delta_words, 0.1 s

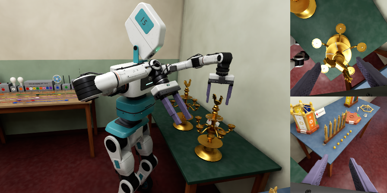R 162 316 609, 48 71 -52, -74 0 -67, 59. L 441 362 933, 0 100 0, 95 0 -31, 98. Base. Camera 741, 1 34 94, 100 -2 0

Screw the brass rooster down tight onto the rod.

R right 0 L right 0 ccw 26 close 40 B500500500
